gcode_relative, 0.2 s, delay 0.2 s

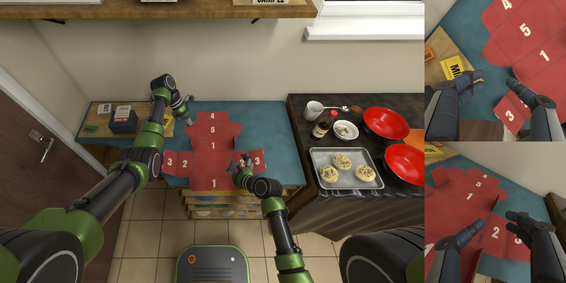R 504 -117 121, 88 4 -48, 27 -87 42, 35, tips 0 -27 145, 12 26 147, -12 26 147. L 705 134 149, 25 -1 -97, -67 -72 -16, 36, tips 0 27 145, 12 -26 147, -12 -26 147. Base. Head 0 57. Camera 104 0 905, 54 0 -84, 0 -100 0

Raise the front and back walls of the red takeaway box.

T1 G91 G1 X-9.0 Y1.2 Z-3.3 A3.7 B2.5 C-2.9 S36.0
T2 G91 G1 X-20.5 Y-14.8 Z-17.5 A0.0 B5.4 C15.0 S36.5
